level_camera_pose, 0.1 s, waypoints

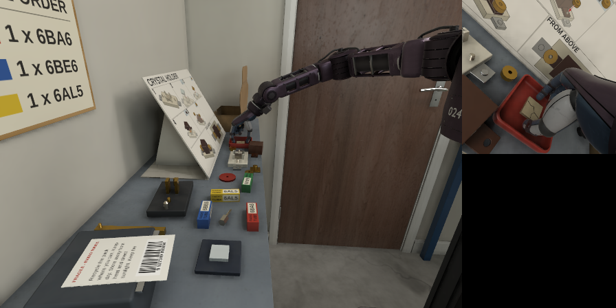R 34 293 867, 0 100 0, -100 0 8, 23, tips 13 15 104, 12 64 105, 6 36 60, -9 34 53, -18 33 47. Base. Camera 310, 0 37 93, 100 0 0
R509573467500600500400500508023t500500500i500500500m500500500r500500500l500500500 B500500500

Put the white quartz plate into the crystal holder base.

R509568467500600500400500508024i500501500m500500501l501499501
